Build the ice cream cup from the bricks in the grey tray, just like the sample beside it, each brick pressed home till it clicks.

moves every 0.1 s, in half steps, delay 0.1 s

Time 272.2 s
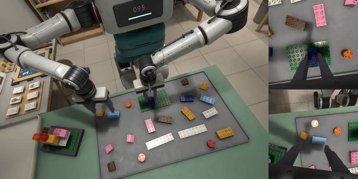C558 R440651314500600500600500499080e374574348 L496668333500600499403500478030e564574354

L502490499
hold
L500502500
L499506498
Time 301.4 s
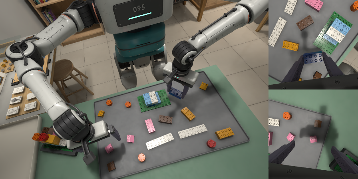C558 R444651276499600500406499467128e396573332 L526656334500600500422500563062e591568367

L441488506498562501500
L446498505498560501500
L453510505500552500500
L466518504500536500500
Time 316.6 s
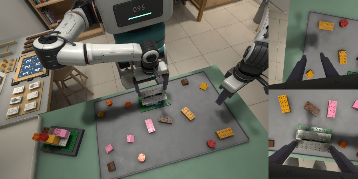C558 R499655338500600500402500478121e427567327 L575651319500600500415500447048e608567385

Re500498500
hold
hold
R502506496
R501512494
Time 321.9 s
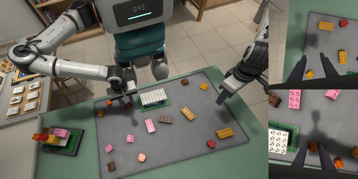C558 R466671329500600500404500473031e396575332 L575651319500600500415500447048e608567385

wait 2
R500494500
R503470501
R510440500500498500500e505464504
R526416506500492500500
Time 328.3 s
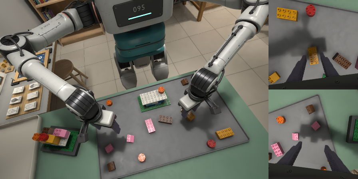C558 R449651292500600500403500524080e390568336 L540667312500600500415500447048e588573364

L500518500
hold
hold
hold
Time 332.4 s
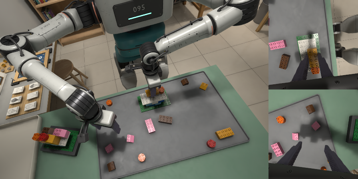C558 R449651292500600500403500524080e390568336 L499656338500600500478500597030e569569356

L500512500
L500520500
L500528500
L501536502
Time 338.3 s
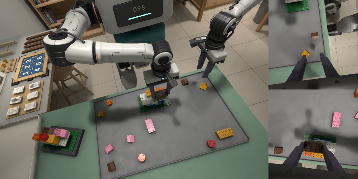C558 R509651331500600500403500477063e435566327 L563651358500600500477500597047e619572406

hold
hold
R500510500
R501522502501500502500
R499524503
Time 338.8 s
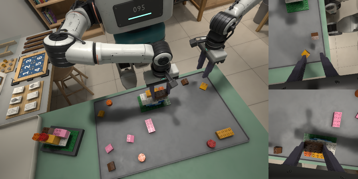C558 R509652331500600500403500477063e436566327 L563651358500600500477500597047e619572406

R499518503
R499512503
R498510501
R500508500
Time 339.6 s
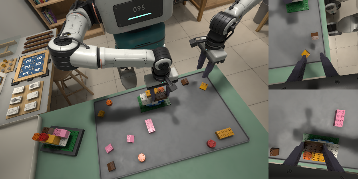C558 R508657332500600501403500477063e437569327 L563651359500600500477500597047e619572406

R498534501
R498530501
hold
hold
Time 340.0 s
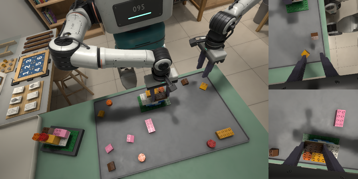C558 R508658332500600500403500477063e437570327 L562651359500600500477500597047e619572406

R498516501
R500504500502500499514
R500502500
hold
hold
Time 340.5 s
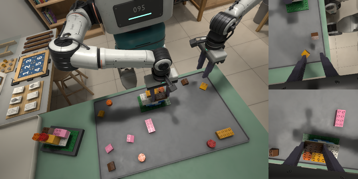C558 R508658332500600501403500477063e437570327 L563651358500600500477500597047e619572406

hold
hold
R500494500500500500471
R500470500
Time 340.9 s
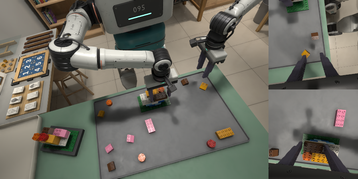C558 R508658332500600501403500477077e436570326 L563651358500600500477500597047e619572406

R494448492
R476452458500498500500
R459472426
R449502411500496500500
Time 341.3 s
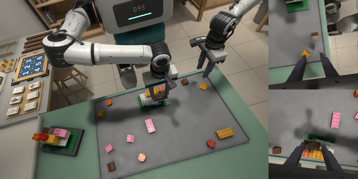C558 R506650328500600500403500477049e433566327 L563651359500600500477500597047e619572406

R448528410 L500500500
R455548419498496501500
R462558434
R475554456
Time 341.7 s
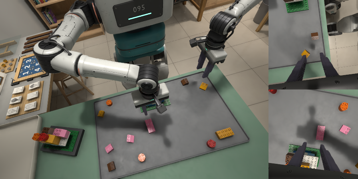C558 R496654309500600501403500474048e425571326 L563651359500600500477500597047e619572406

R486542476
R494524492
R498508497
hold
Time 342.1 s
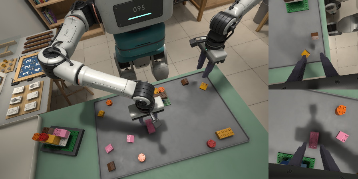C558 R492664303500600501404500473048e424576325 L563651359500600500477500597047e619572406

hold
R502514499500498500500
R502528499
R500534500500498500500
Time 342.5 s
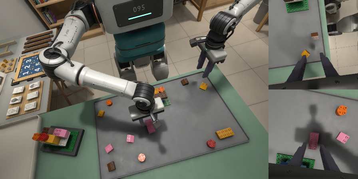C558 R492666302500600500404500473048e424577325 L563651359500600500477500597047e619572406

R500528500
R501518502
hold
R500500500
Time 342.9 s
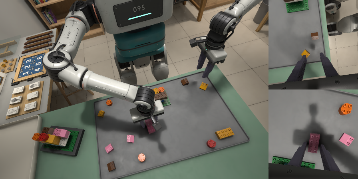C558 R492671302500600500404500472048e425580325 L563651359500600500477500597047e619572406

hold
R500500500500500500460
R500500500500500500460
R500500500500500500460
hold
R500500500500500500465
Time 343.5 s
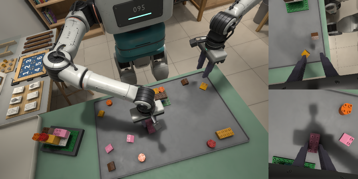C558 R492671302500600500404500472031e425580325 L563651359500600500477500597047e619572406

hold
R500496500
R499472503500494500500e494478502
R498446508500484500500e488464503
R496436519500464500500
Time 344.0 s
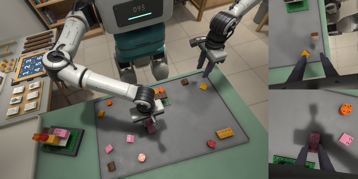C558 R492668303500600500404500470031e424578325 L563651358500600500477500597047e619572406

R496440529502446499500
R496444534502438499500
R495450535501438502500
R496460537501438502500
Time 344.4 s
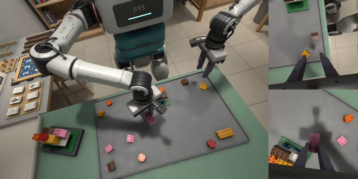C558 R491655308501600500421500439031e420571326 L563651359500600500477500597047e619572406

R495470535501438502500
R495478535500438500500
R496484534500436500500
R496494534500436500500e489494502
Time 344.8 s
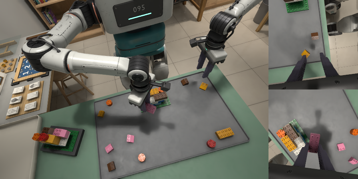C558 R490648316500600500458500409031e417568327 L563651358500600500477500597047e619572406

R494504533503438501500e496500501
R495508532503444501500e497506499
R497512528502450499500e493506500
R497516521500464500500e497506499
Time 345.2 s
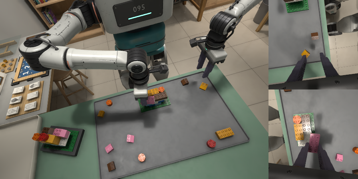C558 R489648323500600500503500400031e415568327 L563651359500600500477500597047e619572406

R498518511500478500500
R499512506500490500500
hold
hold
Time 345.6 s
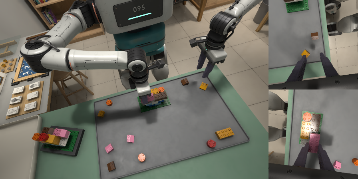C558 R489651326500600500523500403031e415570327 L563651359500600500477500597047e619572406

hold
R501512502
R502522503
R502522503
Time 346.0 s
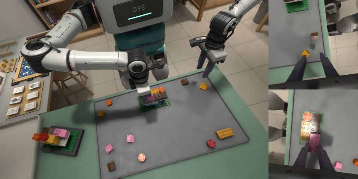C558 R489653327500600500523500403031e415570327 L563651359500600500477500597047e619572406

R504516502498500501500
R502514503
R501510502
R500508500
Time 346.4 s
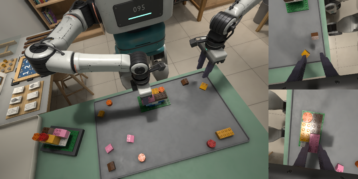C558 R489656327499600500523500403031e417572327 L563651359500600500477500597047e619572406

R500510500
R500514500
R500520500
R498528501
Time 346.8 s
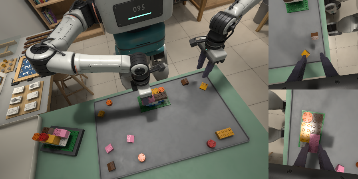C558 R489657327500600499523500403031e417573326 L562651359500600500477500597047e619572406

R498534501
R498530501
hold
hold
R500518500
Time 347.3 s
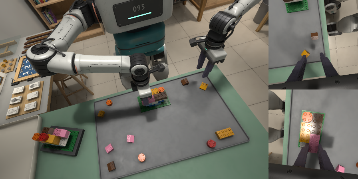C558 R489658327500600499523499403031e417573326 L562651359500600500477500597047e619572406

R500506500501500502514
R500502500
hold
hold
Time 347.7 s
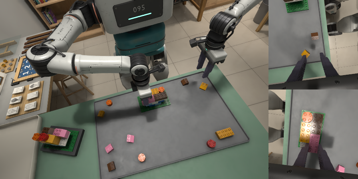C558 R489658327500600499523500403031e416573326 L563651359500600500477500597047e619572406

hold
hold
R500496500500500500503
R499472498
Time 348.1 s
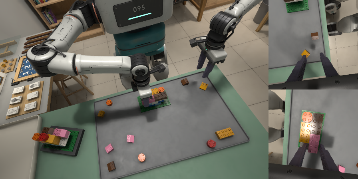C558 R489658327499600500523500403048e417573326 L563651358500600500477500597047e619572406

R496448491500502500500
R479452459500510500500
R463470424500518500500
R454488403502522499500
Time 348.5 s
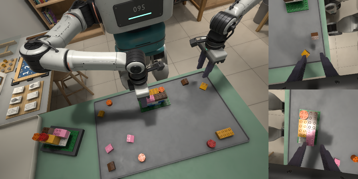C558 R486649321499600499517500402048e414570327 L563651359500600500477500597047e619572406

R453502399500522500500
R455526402500522500500e488514501
R456544407500522500500
R458550413498520501500
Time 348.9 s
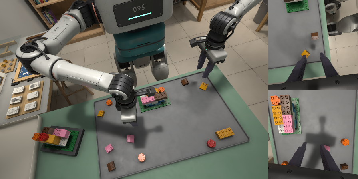C558 R477652300500600501501501400048e409572328 L563651359500600500477500597047e619572406

R463550424498518501500
R476544446497512499500
R487536470497506499500
R497522488
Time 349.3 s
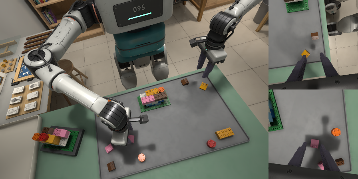C558 R470662285500600501489501401048e410578327 L563651358500600500477500597047e619572406

hold
hold
hold
R500514500
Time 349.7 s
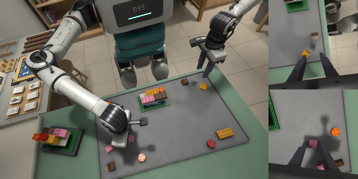C558 R470664285500600500489500401048e410580327 L563651359500600500477500597047e619572406

R501528502500502500500
R501534502
R500530500
R500518500
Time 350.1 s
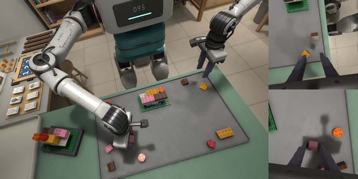C558 R470669285500600500488500401048e411582327 L563651359500600500477500597047e619572406

hold
hold
R500500500500500500460
R500500500500500500460
R500500500500500500460
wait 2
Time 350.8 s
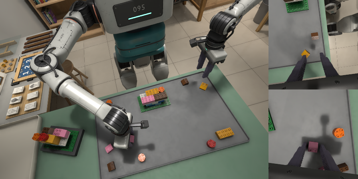C558 R470671285500600500488500401048e411583327 L563651359500600500477500597047e619572406

R500500500500500500469
R501496502
R506472508500498500500
R512444518500496500500
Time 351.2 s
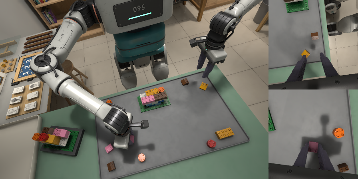C558 R470670285500600500488500401031e411583327 L563651358500600500477500597047e619572406

R529432546500490500500
R545434573500484500500
R551436586501480502500
R555440588503480501500e517462500
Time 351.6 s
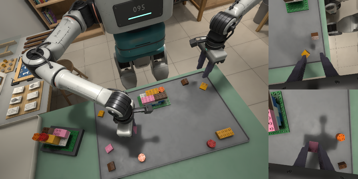C558 R476657294500600499496499400031e409576327 L563651358500600500477500597047e619572406

R559454593503480501500e526464499
R559470598503478501500
R559486593500478500500
R553498585500480500500
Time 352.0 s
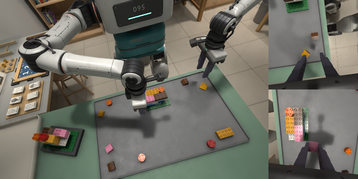C558 R488647315500600500512500401031e415569327 L563651359500600500477500597047e619572406

R539510561502486499500
R522518536
R507514514502498499500
R502506503
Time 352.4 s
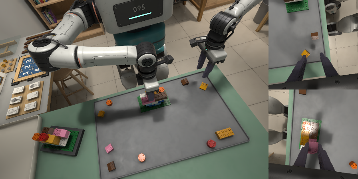C558 R496648328500600500522500402031e423569326 L563651359500600500477500597047e619572406

hold
hold
R500506500
R500512500
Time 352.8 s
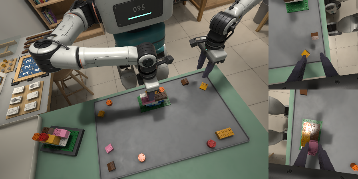C558 R497649329500600500522500403031e423569326 L563651359500600500477500597047e619572406

R500512500
R500510500
R500508500
R500508500
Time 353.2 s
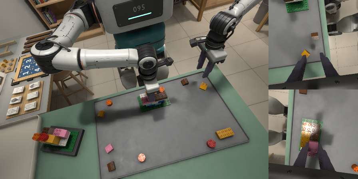C558 R497652329500600500522500403031e423570326 L563651359500600500477500597047e619572406

R500512500
R500516500
R500522500
R500522500
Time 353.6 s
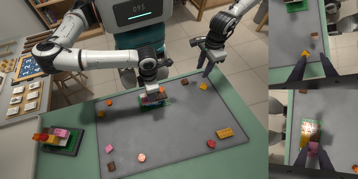C558 R497653329500600500522500403031e423571326 L563651359500600500477500597047e619572406

R500522500
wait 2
R500514500
R500506500500500500514
R500504500
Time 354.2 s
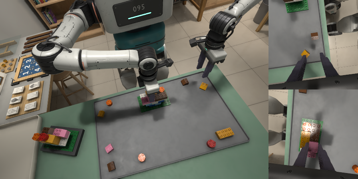C558 R497653329500600500522500403031e423571326 L562651359500600500477500597047e619572406

hold
hold
hold
hold
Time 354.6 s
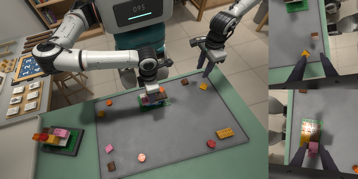C558 R497654329500600500522500403045e423571326 L563651359500600500477500597047e619572406

R499494498500500500503
R498470497
R490446490500506500500
R464452464500522500500
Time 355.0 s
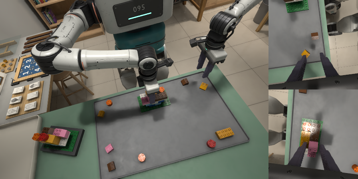C558 R497651329500600500522500403048e423570326 L563651358500600500477500597047e619572406

R437472436500540500500e440484512
R423494422502548499500e434494513
R419510417500550500500
R420522419500550500500
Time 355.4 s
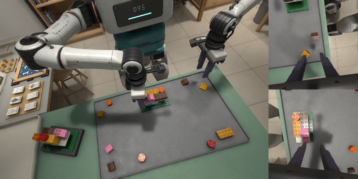C558 R485644317500600500497500400048e411567328 L563651359500600500477500597047e619572406

R422532420500550500500
R422536420499550503500
R422534420499550503500
R424534421498550501500
